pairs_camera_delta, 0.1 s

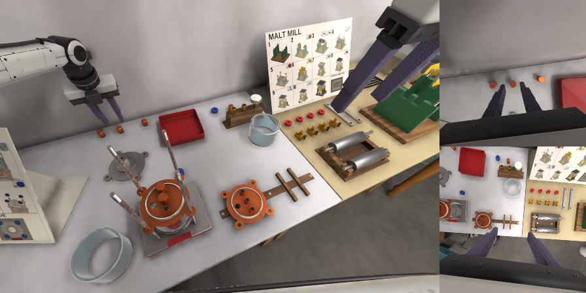R 255 -87 332, -5 52 85, 94 -25 21, 83. L -382 -96 663, -6 51 86, 92 -31 25, 40. Base. Head -4 51. Camera 522, 0 -63 -78

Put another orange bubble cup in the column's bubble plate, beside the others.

R: position x=+0 y=+0 z=+0 rotation rx=-0.1 ry=+0.0 rz=+0.0 | L: position x=+0 y=+4 z=+8 rotation rx=+0.6 ry=-0.3 rz=+0.0 | base forward=+0 left=+0 turn_left=+0.0
